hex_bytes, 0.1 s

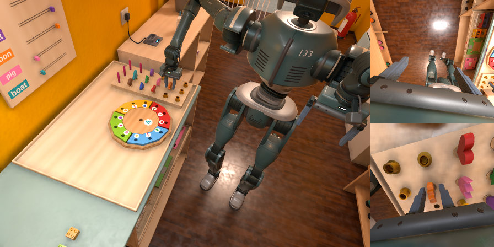R -2 857 1028, 0 100 0, -95 0 32, 32. L 429 473 426, 0 100 0, -83 0 55, 110. Base. Camera 911, 7 75 66, 100 -10 0

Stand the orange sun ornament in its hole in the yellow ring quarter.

800800800800800800FF3800800800800800800000800800800
